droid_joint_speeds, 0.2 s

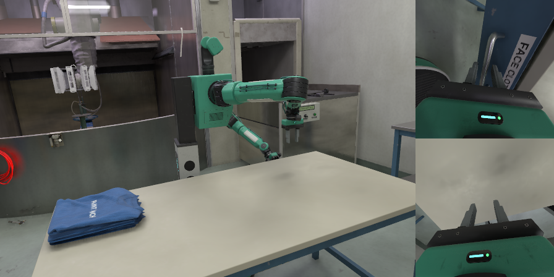R joints 98 61 -114 126 -97 74 -25, 447 -277 970, 0 1 -100, -100 -1 0, 42. L joints 40 28 -89 84 93 -17 35, 478 -51 699, 11 -81 -57, 9 -57 82, 32. Torso joints 701. Base. Camera -332 -1657 1383, 20 95 -23, 97 -22 -7

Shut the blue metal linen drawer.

[0.00, 0.00, 0.00, 0.00, 0.00, 0.00, 0.00, 0.62, 0.02, 0.06, -0.01, 0.07, -0.02, 0.00, 0.04, 0.71, 0.000, 0.000, 0.000, 0.00]
